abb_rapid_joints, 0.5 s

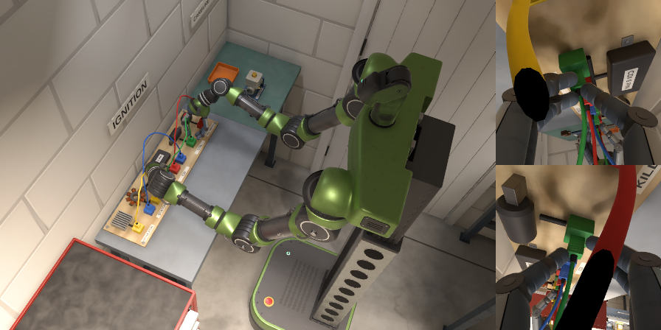R joints 9 25 77 47 -68 156, 678 -174 71, 1 50 -87, -93 -31 -19, 22, tips 0 -19 146, 12 16 147, -12 25 149. L joints -4 25 78 39 -58 166, 681 48 71, 2 -50 -86, 93 -31 20, 2, tips 0 11 144, 12 -9 146, -12 -6 144. Torso joints 637. Base. Camera 100 849 1631, 17 -52 -84, -92 -39 6
T_ROB_R: MoveAbsJ [9.3,25.3,76.8,46.6,-67.7,155.5], vmax, fine, tool0;
T_ROB_R: g_MoveTo 22.2;
T_ROB_R: Set_thumb [0.0,-18.8,145.9];
T_ROB_R: Set_index [11.5,16.3,146.8];
T_ROB_R: Set_middle [-11.5,24.7,148.7];
T_ROB_L: MoveAbsJ [-4.1,24.5,77.9,39.0,-58.4,166.4], vmax, fine, tool0;
T_ROB_L: g_MoveTo 1.6;
T_ROB_L: Set_thumb [0.0,11.0,143.8];
T_ROB_L: Set_index [11.5,-9.5,145.8];
T_ROB_L: Set_middle [-11.5,-5.9,143.9];
Set_torso [637.3];
Set_base [0.0,0.0,0.0];

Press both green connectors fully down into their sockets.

T_ROB_R: MoveAbsJ [12.9,12.7,100.1,52.5,-77.3,139.7], vmax, fine, tool0;
T_ROB_R: g_MoveTo 61.1;
T_ROB_R: Set_thumb [0.0,-39.2,145.2];
T_ROB_R: Set_index [11.5,38.3,146.8];
T_ROB_R: Set_middle [-11.5,39.1,146.0];
T_ROB_L: MoveAbsJ [-2.1,11.1,101.5,44.0,-66.5,150.3], vmax, fine, tool0;
T_ROB_L: g_MoveTo 60.4;
T_ROB_L: Set_thumb [0.0,39.0,145.1];
T_ROB_L: Set_index [11.5,-38.5,146.8];
T_ROB_L: Set_middle [-11.5,-38.4,146.0];
Set_base [0.1,0.2,0.0];
